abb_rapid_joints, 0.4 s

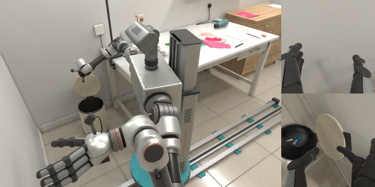R joints 68 84 -96 94 49 -66 121, 475 -779 611, 11 -54 -84, -10 -84 53, 44, tips 0 -32 145, 23 102 129, 0 30 147, -23 103 129. L joints 18 64 53 128 -112 84 -89, 438 503 1117, 99 8 -7, 6 -96 -27, 126, tips 0 76 145, 23 -74 147, 0 -74 147, -23 -74 147. Torso joints 444. Base. Camera 275 858 1535, -15 -80 -59, -97 22 -5
T_ROB_R: MoveAbsJ [67.5,84.2,-96.5,93.6,48.6,-66.1,121.3], vmax, fine, tool0;
T_ROB_R: g_MoveTo 44.4;
T_ROB_R: Set_thumb [0.0,-31.8,144.7];
T_ROB_R: Set_index [23.0,102.2,129.2];
T_ROB_R: Set_middle [0.0,30.3,146.6];
T_ROB_R: Set_ring [-23.0,102.6,129.3];
T_ROB_L: MoveAbsJ [18.3,63.8,53.5,127.8,-112.1,84.5,-89.0], vmax, fine, tool0;
T_ROB_L: g_MoveTo 126.1;
T_ROB_L: Set_thumb [0.0,75.7,144.9];
T_ROB_L: Set_index [23.0,-74.1,146.5];
T_ROB_L: Set_middle [0.0,-74.1,146.5];
T_ROB_L: Set_ring [-23.0,-74.1,146.5];
Set_torso [444.0];
Set_base [0.0,0.0,0.0];

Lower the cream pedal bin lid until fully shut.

T_ROB_R: MoveAbsJ [71.5,88.5,-90.4,83.4,64.7,-59.9,95.0], vmax, fine, tool0;
T_ROB_R: g_MoveTo 44.7;
T_ROB_R: Set_thumb [0.0,-31.7,144.7];
T_ROB_R: Set_index [23.0,102.3,129.0];
T_ROB_R: Set_ring [-23.0,103.0,129.1];
T_ROB_L: MoveAbsJ [18.3,63.8,53.4,127.8,-112.1,84.5,-89.0], vmax, fine, tool0;
Set_base [-0.3,0.0,0.0];
